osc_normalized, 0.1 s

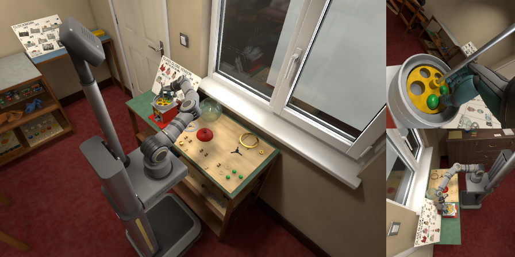R 425 412 965, -7 19 -98, -34 92 20, 29, tips 13 15 104, 20 57 105, 5 57 105. Base. Camera -232 -569 1920, 46 49 -74, 73 -68 0

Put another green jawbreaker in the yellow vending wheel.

[-0.004, 0.002, 0.029, 0.000, 0.000, 0.000, 0.16, 0.000, 0.000, 0.000, 0.000, 0.000, 0.000, 0.000, 0.000, 0.000, 0.000, 0.000, 0.000]
